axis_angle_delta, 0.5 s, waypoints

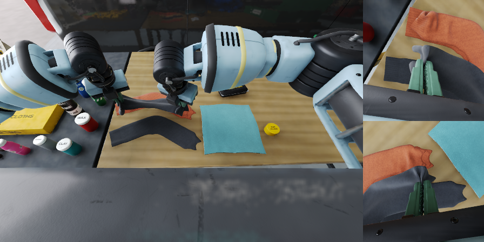R 478 -3 144, 27 -14 -95, -46 -89 0, 4. L 496 238 144, 22 9 -97, 39 -92 0, 4. Base. Head 0 58. Camera 163 0 518, 53 0 -85, 0 -100 0

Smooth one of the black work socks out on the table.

right position: -0.3 0.0 -2.3; rotation: 0.50 0.86 -0.10 2.4; gripper: 0.5
left position: -0.2 0.0 -2.3; rotation: -0.96 -0.06 0.27 0.1; gripper: 0.7
base: 0.0 0.0 0.0
